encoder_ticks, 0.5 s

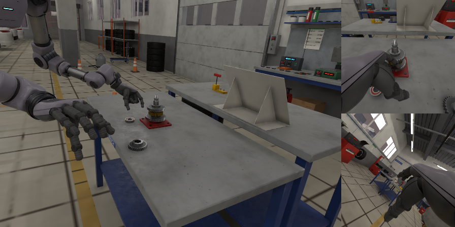R joints -8 2 120 145 36 -149, 536 -239 259, 66 -27 -70, 68 -19 71, 96, tips 15 -12 123, 26 105 124, 5 106 125, -16 106 122, -40 102 103. L joints -27 27 109 -5 -42 95, 390 416 118, 44 -35 -83, -53 -85 7, 46, tips 15 -4 125, 24 -88 126, 5 -44 74, -11 -40 66, -27 -38 59. Torso joints 593. Base. Camera 767 -606 484, -17 92 -34, 98 20 7
1957,2068,3412,3700,2458,349,96,15,-12,123,26,105,124,5,106,125,-16,106,122,-40,102,103,1739,2358,3288,1991,1566,3128,46,15,-4,125,24,-88,126,5,-44,74,-11,-40,66,-27,-38,59,593,0,0,2048

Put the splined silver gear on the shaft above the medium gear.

1957,2068,3412,3700,2457,349,96,15,-12,123,26,105,124,5,106,125,-16,106,122,-40,102,103,1859,2188,3252,2138,1544,2690,47,16,-5,125,24,-87,126,5,-44,74,-12,-40,65,-27,-37,59,593,0,0,2048
